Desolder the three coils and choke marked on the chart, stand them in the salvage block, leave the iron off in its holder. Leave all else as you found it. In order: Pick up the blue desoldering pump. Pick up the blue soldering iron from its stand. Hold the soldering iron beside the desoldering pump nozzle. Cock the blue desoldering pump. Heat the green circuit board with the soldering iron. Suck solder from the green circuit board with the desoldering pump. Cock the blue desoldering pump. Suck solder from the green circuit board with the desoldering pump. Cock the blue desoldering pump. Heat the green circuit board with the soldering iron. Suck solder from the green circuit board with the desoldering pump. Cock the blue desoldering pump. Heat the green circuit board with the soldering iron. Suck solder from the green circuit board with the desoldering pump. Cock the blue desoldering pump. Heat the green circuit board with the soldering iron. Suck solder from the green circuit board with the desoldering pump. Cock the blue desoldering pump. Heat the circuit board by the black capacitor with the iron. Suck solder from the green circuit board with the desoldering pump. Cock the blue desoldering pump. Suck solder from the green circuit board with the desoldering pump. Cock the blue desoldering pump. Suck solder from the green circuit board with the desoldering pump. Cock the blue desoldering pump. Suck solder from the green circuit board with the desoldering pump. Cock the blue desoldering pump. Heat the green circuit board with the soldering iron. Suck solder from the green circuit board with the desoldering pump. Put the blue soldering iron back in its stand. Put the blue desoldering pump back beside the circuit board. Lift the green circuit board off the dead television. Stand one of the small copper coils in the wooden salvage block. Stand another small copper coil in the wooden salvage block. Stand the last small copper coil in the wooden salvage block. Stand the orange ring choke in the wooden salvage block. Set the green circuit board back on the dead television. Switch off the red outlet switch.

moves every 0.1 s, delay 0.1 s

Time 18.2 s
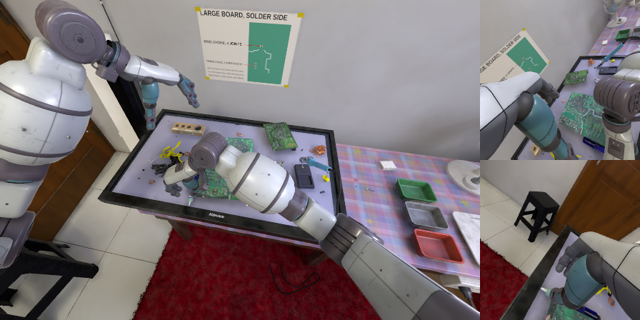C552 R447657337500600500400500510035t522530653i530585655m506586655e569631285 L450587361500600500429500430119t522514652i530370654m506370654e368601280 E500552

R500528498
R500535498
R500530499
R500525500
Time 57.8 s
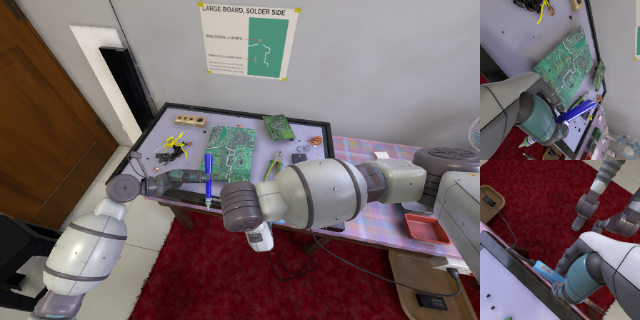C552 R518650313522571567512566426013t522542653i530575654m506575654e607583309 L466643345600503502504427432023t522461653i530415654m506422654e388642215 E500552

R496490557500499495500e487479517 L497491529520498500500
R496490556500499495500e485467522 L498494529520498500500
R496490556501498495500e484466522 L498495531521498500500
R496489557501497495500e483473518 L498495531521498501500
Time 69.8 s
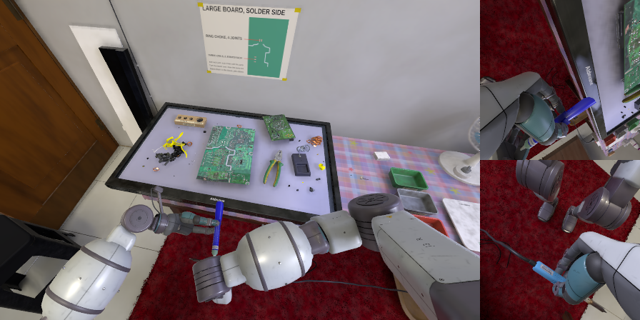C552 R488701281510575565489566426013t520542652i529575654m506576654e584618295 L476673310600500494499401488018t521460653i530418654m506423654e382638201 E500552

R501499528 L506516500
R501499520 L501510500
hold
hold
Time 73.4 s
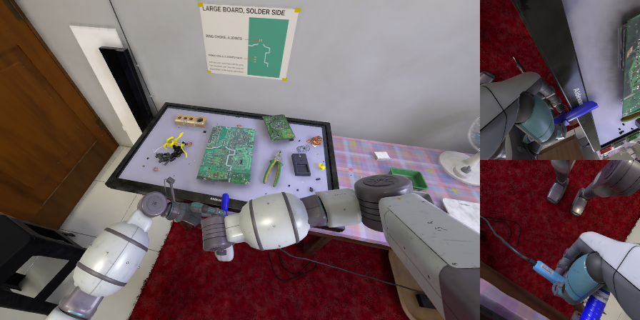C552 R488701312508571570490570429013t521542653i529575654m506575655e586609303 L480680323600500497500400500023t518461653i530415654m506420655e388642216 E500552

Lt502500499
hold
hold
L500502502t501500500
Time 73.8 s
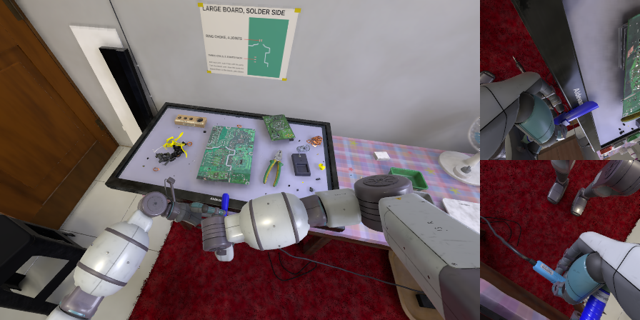C552 R488701312508571570490570430013t521542653i529575654m506575655e586609304 L480680323600500497500400500024t519462652i530415653m506419655e388642216 E500552

Lt503505501i500497501m500498500
Li500501501
Lt502503501
Lt500502501i500503501
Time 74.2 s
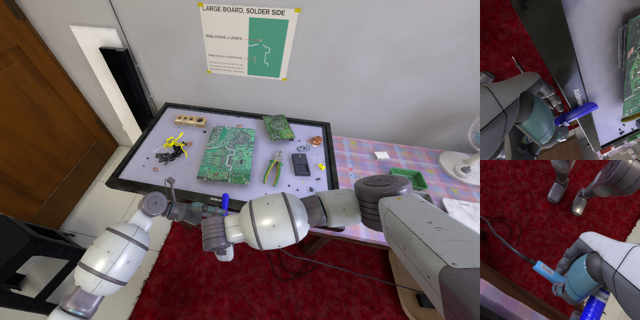C552 R488701312508571570490570430013t521542653i529575654m506575655e586609303 L480680324600500497500400500029t522466653i530414654m506418655e388642216 E500552

Lt500499500i500499500
Lt500499500i500501500m500502500
Lt500496500i500504500m500505500
Lt500496500m500505500
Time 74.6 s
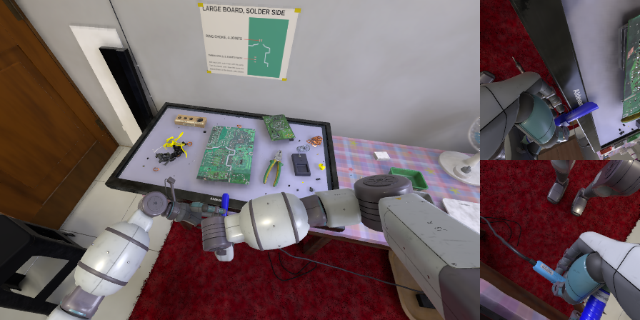C552 R488701312508571570490570430013t521542653i529575654m506575655e586609303 L480680324600500497500400500028t522466653i530416655m506419655e388642216 E500552

Lt500496500i500502500m500505500
Lt500501500m500501500
Lt500497499i500504499m500501499
hold
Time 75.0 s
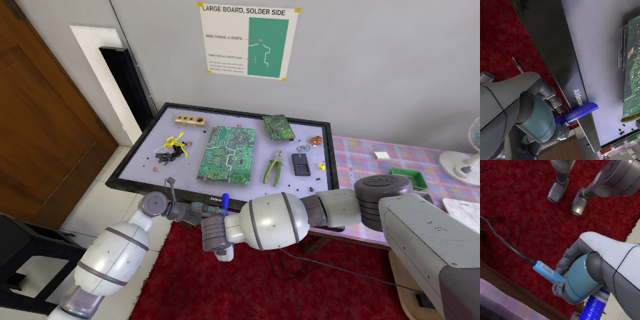C552 R488701312508571570490570429013t521542653i529575654m506575655e586609303 L480680324600500497500400500024t522464653i530417655m506422655e388642216 E500552

Lt500496499i500504499m500502499
hold
hold
R502502501 L499501500
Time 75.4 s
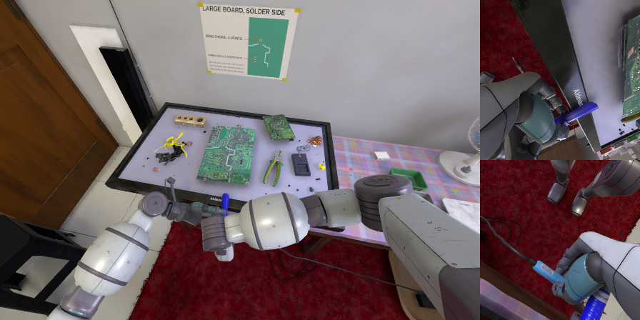C552 R488701312508571570490570430013t521542653i529575654m506575655e586609303 L480680324600500497500400500022t522463653i530418655m506422655e388642216 E500552

R502502490 L499501499
R501502480 L499500499
R500501472 L500500499
R499500464 L500498499
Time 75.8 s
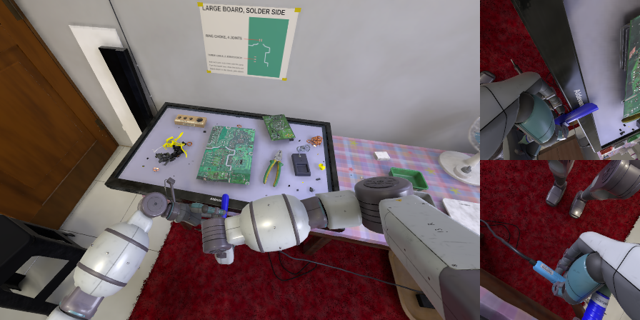C552 R488701306509574567489567427013t521542653i529575654m506575655e587611301 L479680323600500497500400500022t521463653i530418655m506422654e388642214 E500552

R501497459 L500495499
R507489461e505504494 L497484500
R514477469500500499500 L495472501
R522465486500499497500 L493465504502500500500
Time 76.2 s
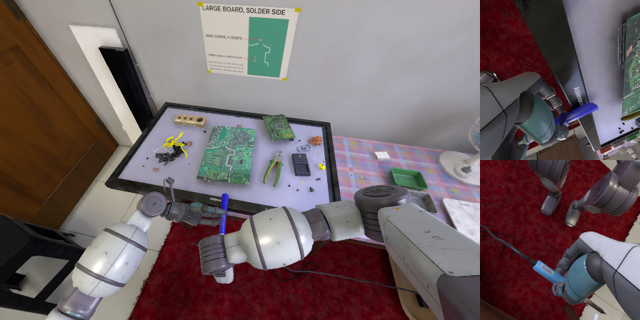C552 R490699291509575565489566426013t521542653i529575654m506575655e589613299 L479676323600500498500400500022t521463653i530419655m506422654e386641215 E500552

R527458499500498495500 L492466506504500500500
R529453510500498494500 L491470511510500500500
R529453512500497493500 L490472516516499500500
R529452513500497493500 L490474518520499500500
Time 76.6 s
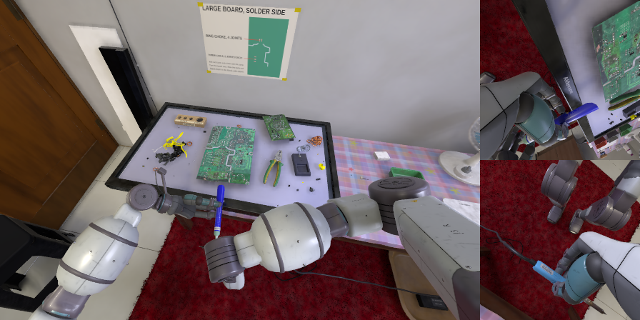C552 R500682290512575566495566425013t521542653i529575654m506575655e597603302 L475663326600501498501400490022t521463653i530419655m506422654e382639215 E500552

R529452514500498492500 L488475519521499500500
R529453515500498492500 L489475519521499500500
R527455517500497493500 L489475520521498500500t502496499e504502495
R523460523500498493500 L489475520520498500500e506503496
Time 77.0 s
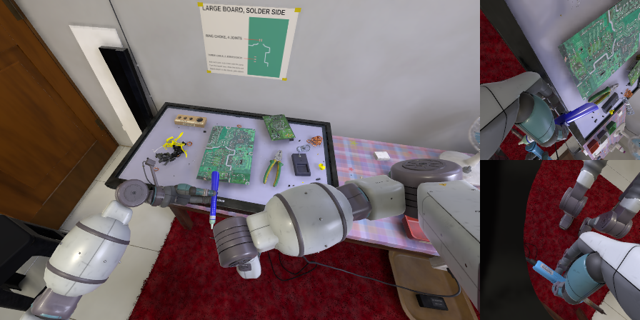C552 R512663295516574566504566425013t521542653i529575654m506575655e605591306 L471653334600502499502407462022t521463653i530419655m506422654e382638214 E500552

R517467531501498493500 L490476520520498500500
R509476541501498493500 L491480522520498500500
R503482549500498494500 L492483524521498500500
R499487554500498495500e492476515 L493486527520498500500
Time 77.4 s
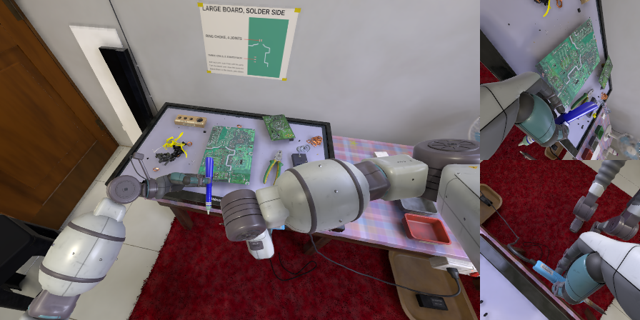C552 R518651309520572566512565425013t521542653i529575654m506575654e607580311 L467645343600503502503422438022t522463653i530419655m506422654e384640214 E500552

R497489556500498495500e489478515 L494489528520498500500
R496490557501498495500e487480515 L496492529520498500500
R496490557501498495500 L497494530521498500500
R496490556501498495500 L497495531520498500500
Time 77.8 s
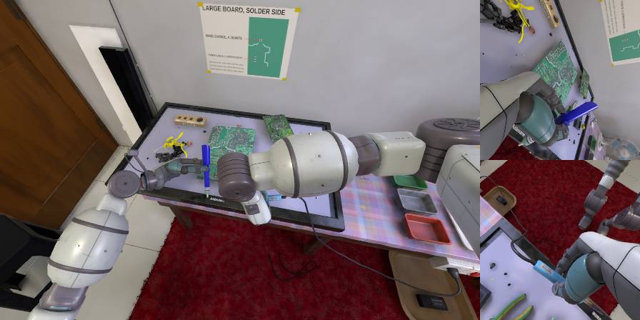C552 R517647331523571567519564425013t522542653i529575654m506575654e602572317 L465640354600503504505443418022t522463653i530419655m506423654e390643219 E500552

R496491556500498495500 L497495532520498500500
R496491556500498495500 L497495532520498500500
R496491555501497496500 L497496532520498500500
R493494552501497496500e478487512 L497495531520498500500
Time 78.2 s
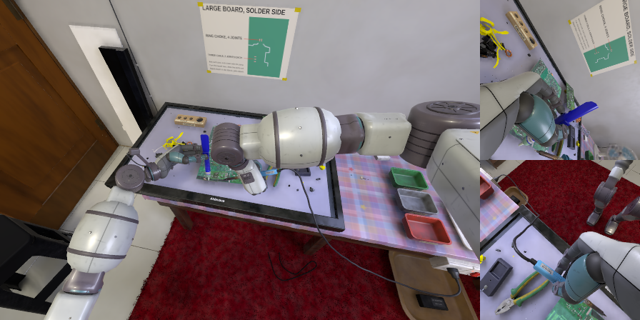C552 R516643354527570566525562425012t522542653i529575654m506575654e595566321 L464638367600502506506468405022t522463653i530419655m506423654e400647227 E500552

R490499545501498496500e474491512 L498495530520498501500
R484506534 L498498528519498501500
R480512524 L498504523516498500500
R477517518 L498512514509499500500
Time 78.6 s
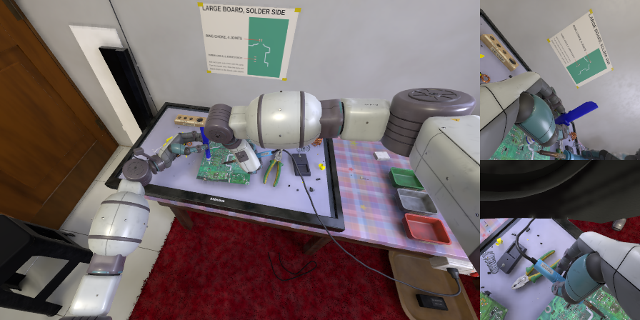C552 R511643371528569567529561426012t522542653i529575654m506575654e584565325 L463637379600501508508495400022t522463653i530419655m506423654e411649236 E500552

R477517515 L499517506503499500500
R484512509 L499513501
hold
hold
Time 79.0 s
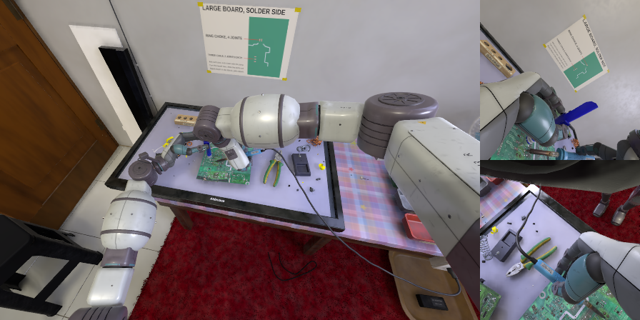C552 R504649376529568567529561426012t522542653i529575654m506574654e577568327 L462642382600500509509500400022t522463653i530419655m506423654e415650237 E500552

hold
hold
R500500500500499500500t501529489
hold
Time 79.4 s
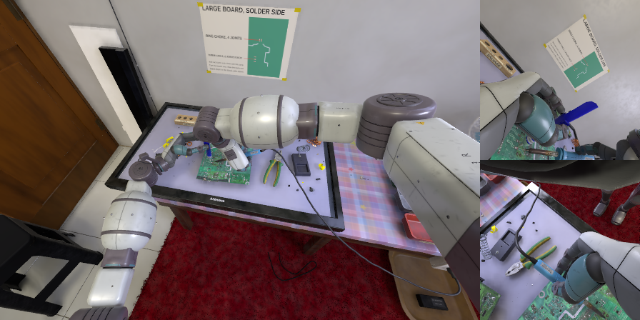C552 R504649376528568568529561427012t522542653i529575654m506574654e577568327 L462642382600500509509500400022t522463653i530419655m506423654e414650237 E500552

L500499500
hold
hold
hold
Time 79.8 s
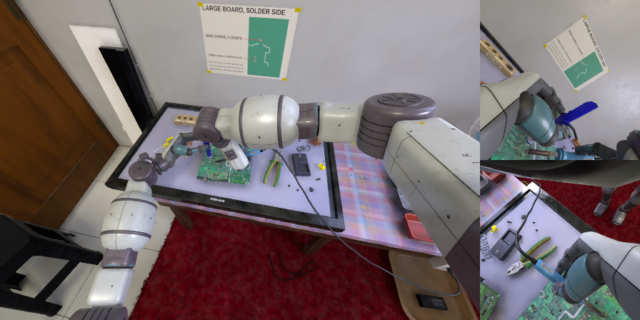C552 R504649376528568568529561427012t522542653i529575654m506575654e577568327 L462642382600500509509500400022t522463653i530419655m506423654e414650237 E500552

R495502505499498500500
R491504509499497501500 L500501500
R491505507499497501500 L501502501501500500500
R495504503 L501502501
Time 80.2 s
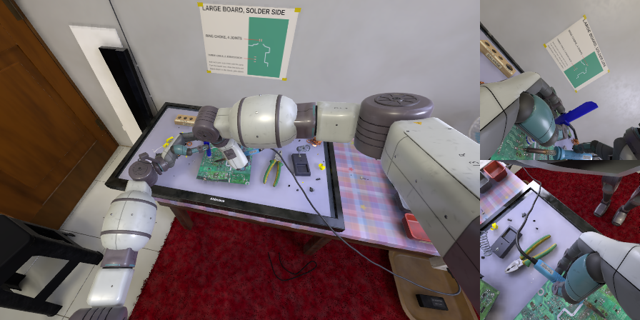C552 R502650378526569568531561427012t522542653i529575654m506575654e574569327 L462642382600500509509500400022t522463653i530419655m506423654e414650237 E500552

R499503500 L502501501
R500503500 L501501501500500499500
L501501501
hold
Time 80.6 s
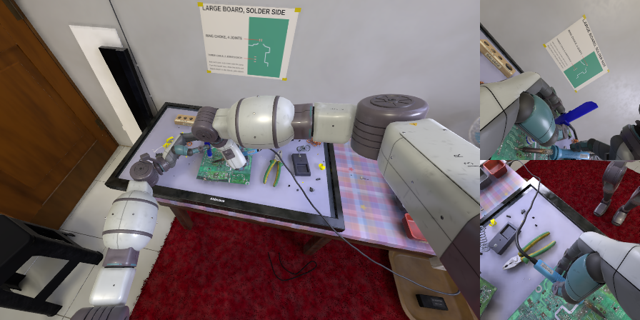C552 R501652378525569568531561427012t522542653i529575654m506575654e574570327 L463643382600499509509501400022t522463653i530419655m506423654e416650238 E500552

hold
hold
hold
Rt500529488m501491496
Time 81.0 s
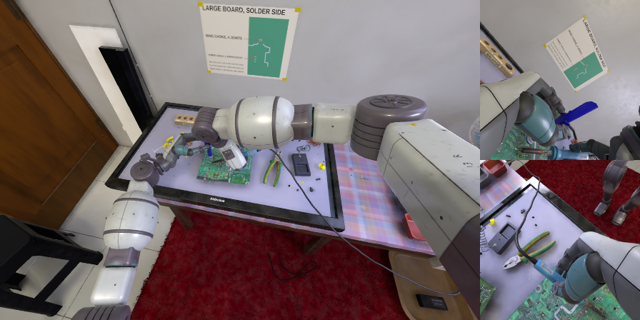C552 R501652378525569568531561427012t522542653i529575654m506575654e574570327 L463643382600499509509501400022t522463653i530419655m506423654e416650238 E500552

hold
hold
hold
hold
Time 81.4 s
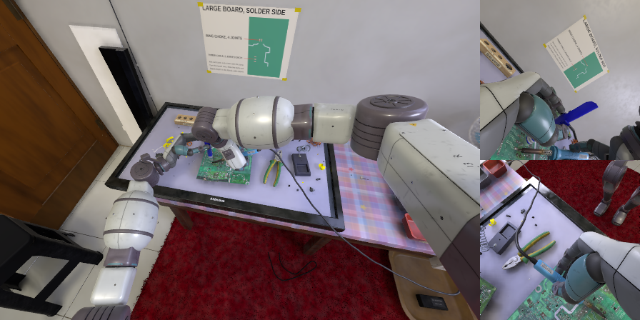C552 R501652378525569568531561427012t522542653i529575654m506575654e574570327 L463643382600499509509501400022t522463653i530419655m506423654e416650238 E500552

hold
hold
L500501500
hold
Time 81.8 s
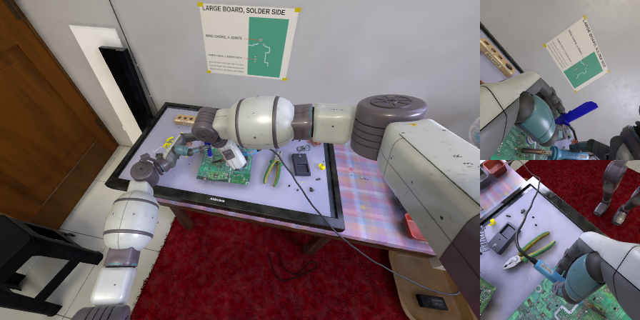C552 R501652378525569568531561427012t522542653i529575654m506575654e574570327 L463643382600499509509501400022t522463653i530419655m506423654e416650238 E500552

hold
hold
hold
hold
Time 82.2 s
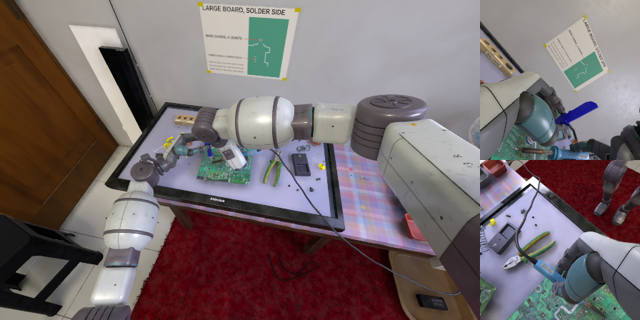C552 R501652378525569568531561427012t522542653i529575654m506575654e574570327 L463643382600499509509501400022t522463653i530419655m506423654e416650238 E500552

hold
hold
hold
Lt500496500
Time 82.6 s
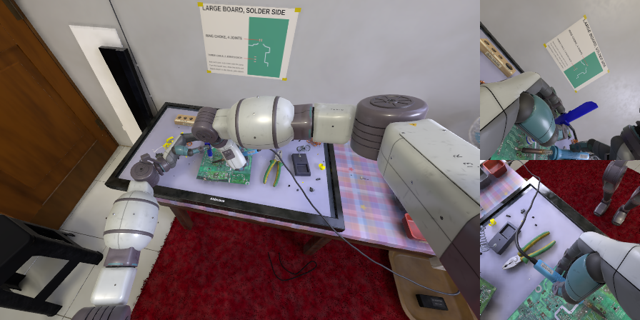C552 R501652378525569568531561427012t522542653i529575654m506575654e574570327 L463643382600499509509501400022t522463653i530419655m506423654e416650238 E500552

hold
hold
hold
hold
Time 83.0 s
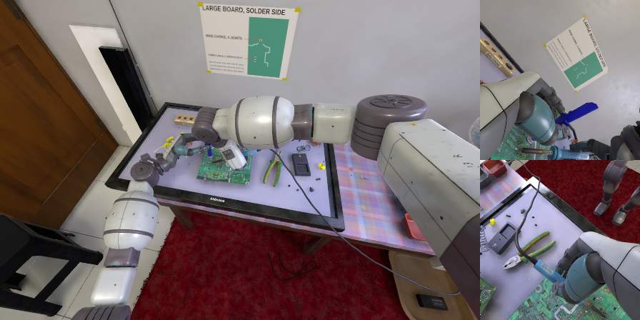C552 R501652378525569568531561427012t522542653i529575654m506575654e574570327 L463643382600499509509501400022t521463654i530419655m506423654e416650238 E500552

hold
hold
hold
L500501500
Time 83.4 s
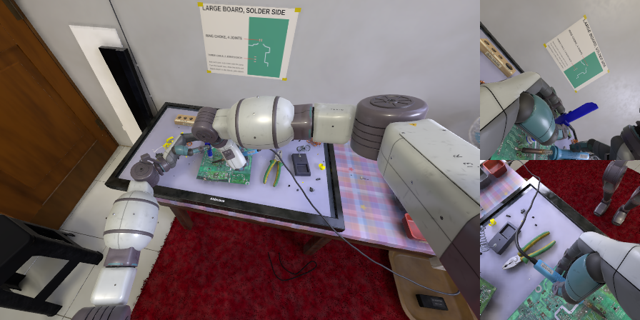C552 R501652378525569568531561427012t522542653i529575654m506575654e574570327 L463643382600499509509501400022t521463654i530419655m506423654e416650238 E500552

hold
hold
hold
L500500500
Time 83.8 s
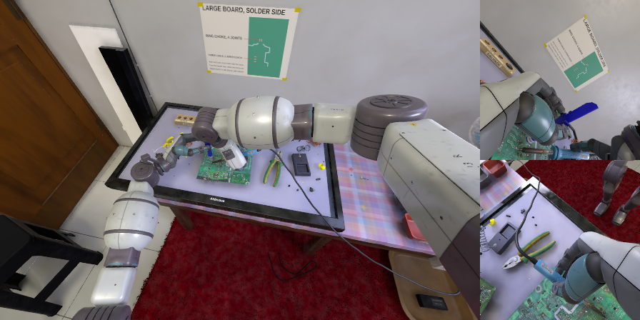C552 R501652378525569568531561427012t522542653i529575654m506575654e574570327 L463643382600499509509501400022t521463654i530419655m506423654e416650238 E500552

R503499500 L500504500
R506498499 L500507500
R506498499 L500506500
hold
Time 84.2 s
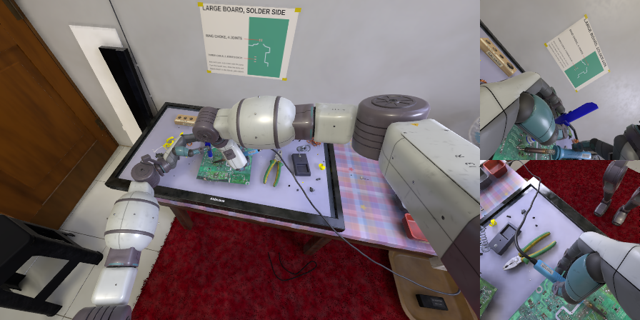C552 R502651378525569568531561427012t522542653i529575654m506575654e576569327 L463645382600499509509501400022t522463654i530419655m506423654e417650238 E500552

hold
hold
hold
hold
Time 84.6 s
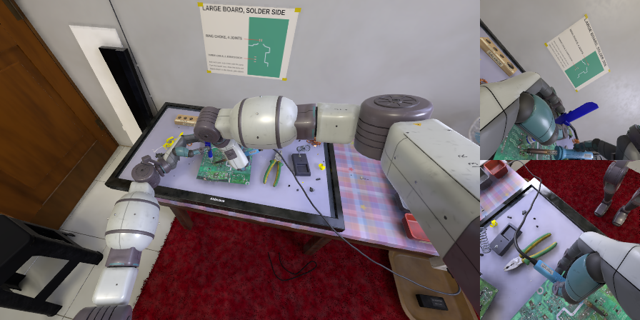C552 R503651378525569568531561427012t522542653i529575654m506575654e576569327 L463645382600499509509501400022t522463654i530419655m506423654e417651238 E500552

Lt500494498i500504499
Lt500489497i500507499m500503499
Lt501485495i500510497m500505498
hold
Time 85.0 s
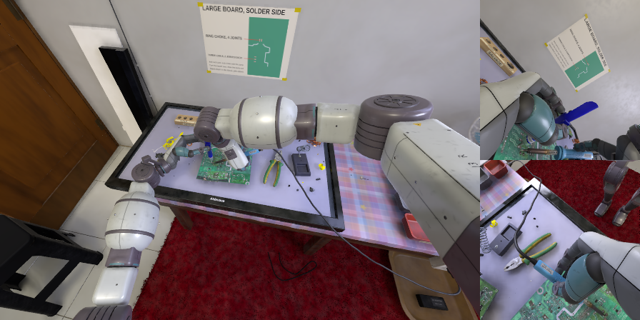C552 R503651378525569568531561427012t522542653i529575654m506575654e576569327 L463645382600499509509501400020t522462653i530420655m506423654e416651238 E500552

Lt501486496i499509498m500506498
Rt499529488
hold
R502497500 L500496500
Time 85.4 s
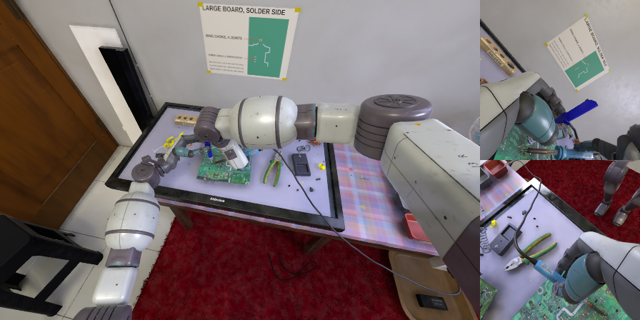C552 R502651378525569568531561427012t521542653i529575654m506575654e576569327 L463645382600499509509501400019t522461653i529421655m505423654e417650238 E500552

R505492499 L500489500
R508488498 L500483499
R510487496 L500480499
R508491497 L500485500
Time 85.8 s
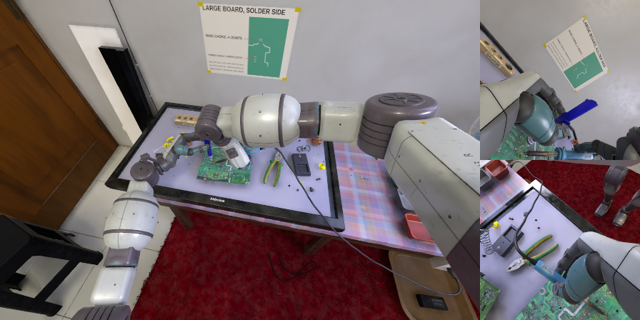C552 R505648378525569568531561427013t521542653i529575654m506575655e579567326 L463641382600499509509501400019t522461653i529421655m505423654e415650238 E500552

R504495499
L500499500
L500500500
hold
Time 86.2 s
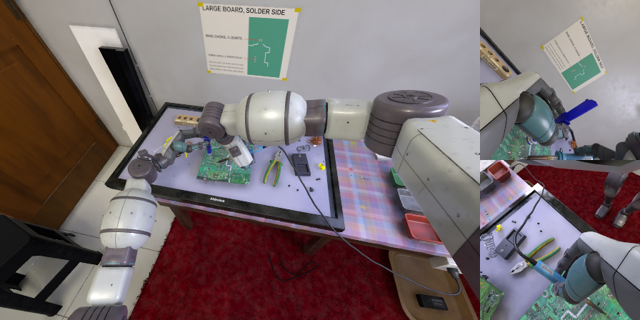C552 R506646377525569568531561427013t521542653i529575654m506576655e581567326 L463638382600499509509501400019t522461653i529421655m505423654e414650238 E500552

hold
Lt500486496
hold
hold
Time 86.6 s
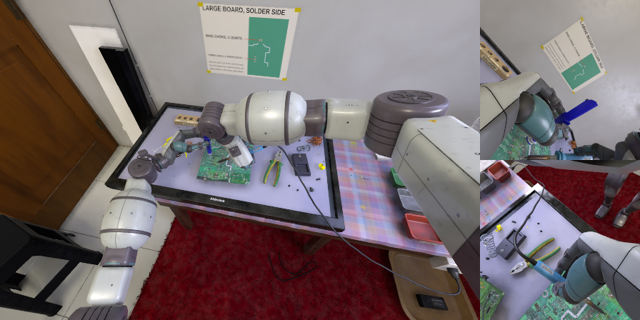C552 R506646377525569568531561427013t521542653i529575654m506576655e580567326 L463638382600499509509501400019t522461653i529421655m505423654e414650238 E500552

hold
R514488489e516490498 L492495489499500500500
R527478476 L485491479496500500500
R528480462500501502500t501529489 L486492471490501500500
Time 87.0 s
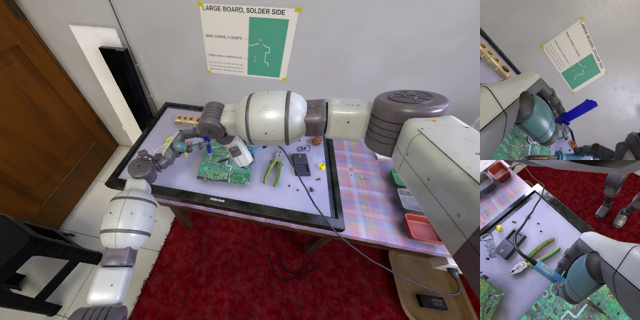C552 R510643374525569568531561427013t520542652i529575654m506576655e587563325 L461637379600499509509499400019t522461653i529421655m505423654e411650233 E500552

R517493452500502504500 L494497470485502500500
R507505446500503505500 L498503470482502499500
R502509444500504506500 L498505471481501499500
R500510443500504506500e518514488 L499505471481501499500
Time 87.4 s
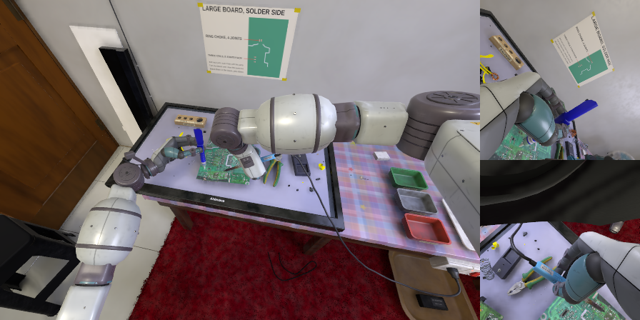C552 R516641355523570568526563427013t520542653i529575654m506576655e598567320 L458636368600500508508479403019t522461653i529421655m505423654e398646223 E500552

R501510442500504506500e516514488 L499503471481502500500
R501510441499503506500e515515487 L499503470481502500500
R501511441499503506500e515518486 L499504470481502500500
R501510442500503507500e513519486 L499505471481502499500t499486496
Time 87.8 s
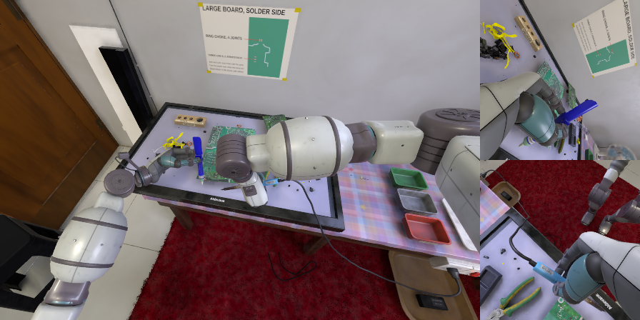C552 R516646332520572567517565426013t520542653i529575654m506576655e605573315 L458638356600502507507453412019t522461653i529421655m505423654e386641215 E500552

R501511441500503507500t503529489e512521485 L500505471481502499500
R501510442499504506500e510521486 L500505472481502499500
R499511444499504506500 L501507472481502500500
R494517450500503506500 L503511473481502500500
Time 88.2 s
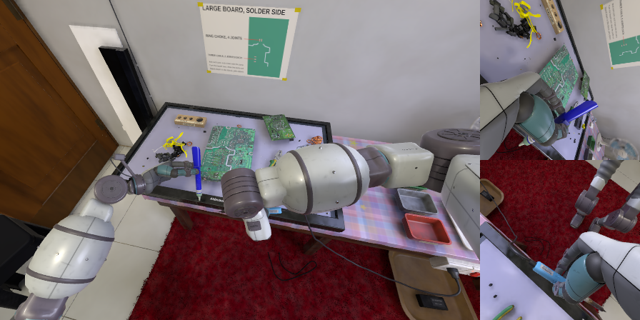C552 R516650309517573566507566425013t520542653i529575654m506576655e608581309 L458640344600502505505432427019t521461652i529421655m505423654e378636210 E500552

R488524457500503506500 L505514472481502499500
R479531466500502505500 L508519471481503499500
R472537472499502505500 L510523471481503499500
R468541477499502505500 L512527472481502500500
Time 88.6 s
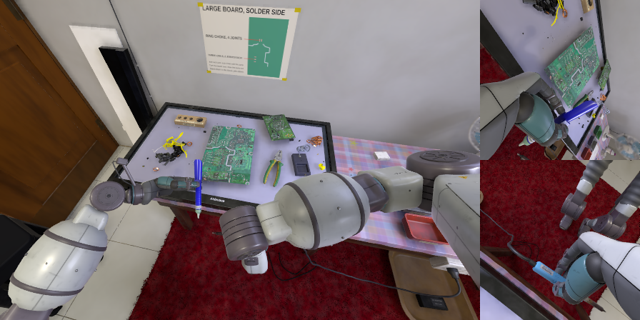C552 R510661293514574566499567426013t520542653i529575654m506576655e602595305 L460646333600501502502415448019t521461652i529421655m505423655e373633206 E500552

R468543479500502505500 L514529472481502500500
R467543479500502505500 L515529472481502500500
R468543479500502505500 L516530473481502500500
R472544483500502504500 L516530474482502500500
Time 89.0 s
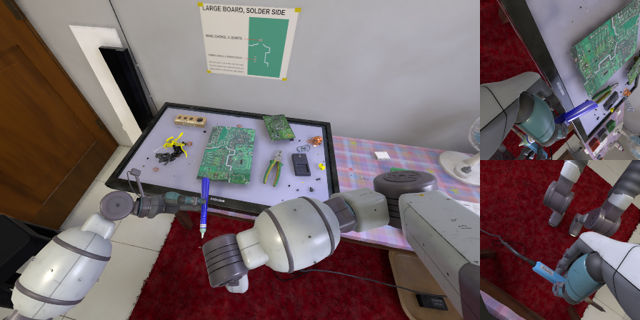C552 R497678284512575565492566426013t520542653i529575654m506576655e591609301 L466658321600501500501404472019t521461652i529421655m505423655e373632204 E500552

R478545489500501503500e482522488 L517530476483502500500
R485547495e487517490 L518528480487501500500
R491545501e491513491 L519526485492501500500
R496530510t504529489e498506496 L520524489
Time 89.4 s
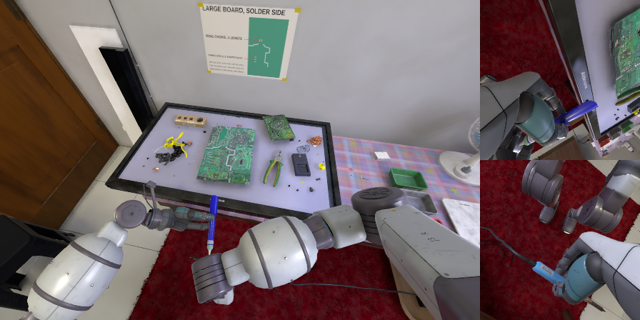C552 R489694280511575566489566426013t520542653i529575654m506576655e585616297 L472668313600500499500400491019t521461652i529421655m505423655e375634203 E500552

R499511520e503495504 L519521493
R501500528 L514520496
R501499529 L508517499
R501500520 L502511500
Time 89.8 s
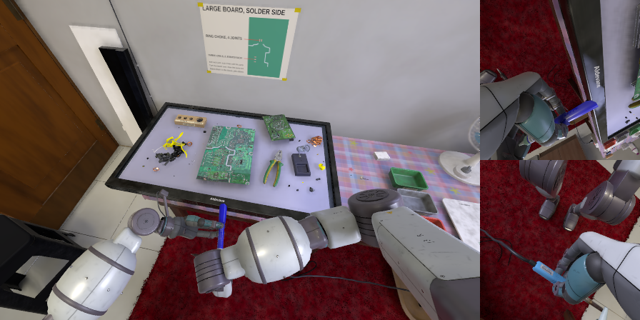C552 R488702288510575565489566426013t521542653i529575654m506576655e585615298 L480678309600500498499400494019t521461652i529421655m505423655e381638202 E500552

R500500508500500501500
hold
hold
hold
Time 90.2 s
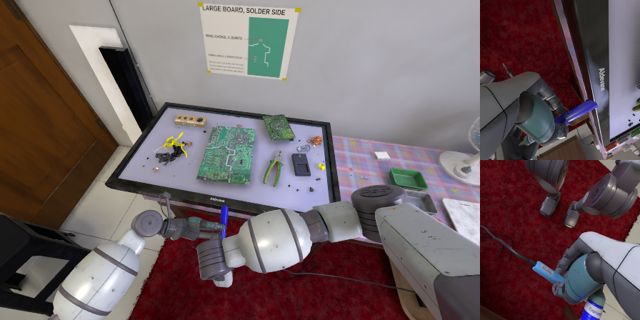C552 R488702292510575565489566426013t521542653i529575654m506576655e586614299 L480680309600500498500400494019t521461652i529421655m505423655e381638203 E500552

hold
L500500500499500500500
R500500503 L500500501498500500500
R500500511 L499501504496500500500
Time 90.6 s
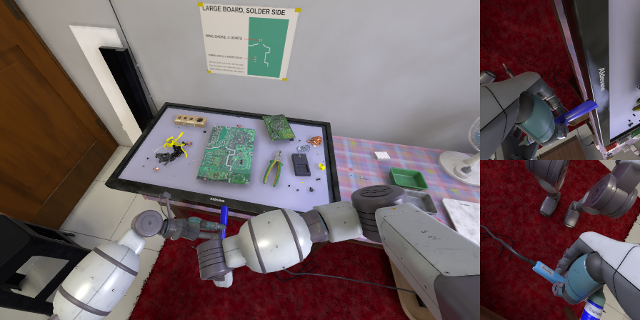C552 R488702292510575565489566426013t521542653i529575654m506576655e586614299 L480680309600500498500400495019t521461652i529421655m505423655e381638203 E500552

R501500518 L499501506496500500500
R501500519 L499501507
R501500516 L500500506
R500500512 L501500506
